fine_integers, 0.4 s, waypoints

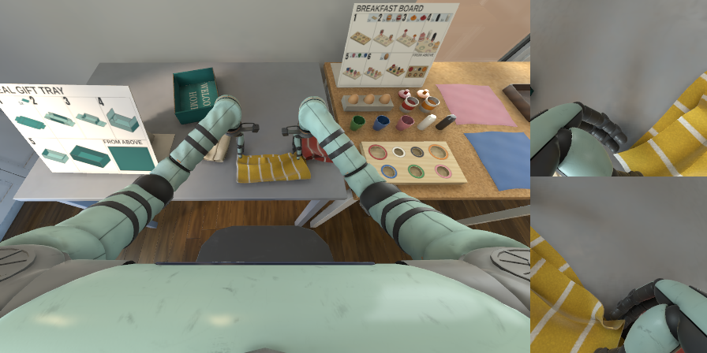R 462 -121 832, -51 -2 -86, 86 3 -51, 33, tips 13 17 104, 18 62 105, 3 62 105. L 468 93 833, -51 -3 -86, -86 -5 51, 33, tips 13 -17 104, 18 -62 105, 3 -63 105. Base. Head 0 60. Camera 96 0 1403, 43 0 -90, 0 -100 0
46230,-12127,83219,-18895,-19641,5374,3312,1256,1657,10421,1801,6244,10515,336,6214,10524,46840,9266,83270,19750,-18538,-5085,3340,1263,-1656,10425,1771,-6246,10542,325,-6265,10517,0,0,0,4,10519

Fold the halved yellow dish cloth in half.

47965,-11610,83160,-18417,-21167,4939,3338,1254,1704,10423,1786,6176,10487,341,6218,10519,48443,9419,83205,19959,-19321,-4486,3362,1286,-1677,10456,1768,-6212,10539,332,-6199,10515,-1,-5,-1,1,10517
